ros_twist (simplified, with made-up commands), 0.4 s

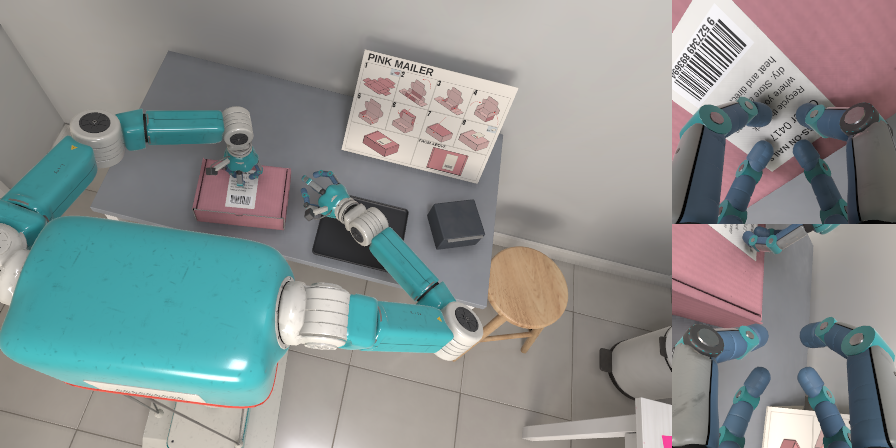R 421 -221 163, 63 68 -38, 78 -49 40, 34, tips 0 -24 123, 24 0 123, 0 24 123, -24 0 123. L 459 -38 87, -1 -1 -100, -6 100 -1, 28, tips 0 21 123, 20 0 123, 0 -20 123, -19 0 122. Base. Camera -195 -240 1256, 43 -5 -90, 11 -99 10

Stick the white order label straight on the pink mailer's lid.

right_twist: {linear: {x: 0.000, y: 0.000, z: 0.000}, angular: {x: 0.00, y: 0.00, z: 0.00}}
right_gripper: {position: 0.034}
right_thumb: {thumb_x: 0.000, thumb_y: 0.000, thumb_z: 0.000}
right_index: {index_x: 0.000, index_y: 0.000, index_z: 0.000}
right_middle: {middle_x: 0.000, middle_y: 0.000, middle_z: 0.000}
right_ring: {ring_x: 0.000, ring_y: 0.000, ring_z: 0.000}
left_twist: {linear: {x: -0.009, y: 0.000, z: 0.049}, angular: {x: 0.00, y: 0.00, z: -0.01}}
left_gripper: {position: 0.028}
left_thumb: {thumb_x: 0.000, thumb_y: 0.000, thumb_z: 0.000}
left_index: {index_x: 0.000, index_y: 0.000, index_z: 0.000}
left_middle: {middle_x: 0.000, middle_y: 0.000, middle_z: 0.000}
left_ring: {ring_x: -0.003, ring_y: 0.000, ring_z: 0.000}
cmd_vel: {linear: {x: 0.000, y: 0.000}, angular: {z: 0.000}}
